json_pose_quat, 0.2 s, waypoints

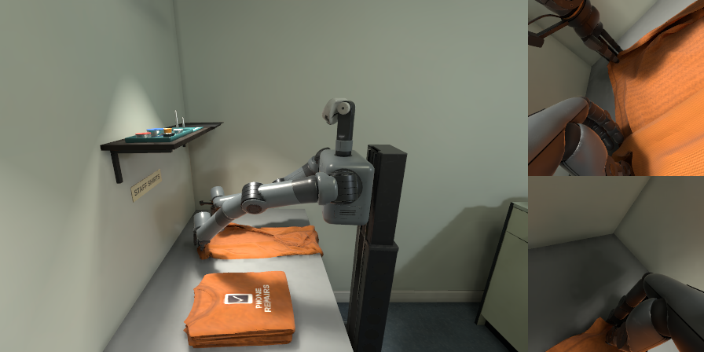R 710 -282 37, -2 8 -100, 40 -91 -8, 0, tips 15 38 124, 24 52 125, 6 53 126, -13 48 121. L 697 -30 30, 17 3 -99, -40 92 -4, 25, tips 17 -26 123, 25 -68 124, 6 -68 124, -14 -67 121. Base. Camera 240 998 722, 13 -95 -29, -99 -13 -2
{"right": {"position": [0.710, -0.282, 0.037], "rotation": [0.040, -0.978, -0.204, 0.002], "gripper": 0.000, "thumb": [0.015, 0.038, 0.124], "index": [0.024, 0.052, 0.125], "middle": [0.006, 0.053, 0.126], "ring": [-0.013, 0.048, 0.121]}, "left": {"position": [0.697, -0.030, 0.030], "rotation": [0.085, -0.204, 0.975, -0.005], "gripper": 0.025, "thumb": [0.017, -0.026, 0.123], "index": [0.025, -0.068, 0.124], "middle": [0.006, -0.068, 0.124], "ring": [-0.014, -0.067, 0.121]}, "base": [0.000, 0.000, 0.000]}

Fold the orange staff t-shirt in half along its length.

{"right": {"thumb": [0.021, 0.069, 0.110], "index": [0.022, 0.034, 0.117], "middle": [0.006, 0.042, 0.120]}, "left": {"index": [0.025, -0.067, 0.125], "middle": [0.006, -0.067, 0.125], "ring": [-0.014, -0.067, 0.120]}}
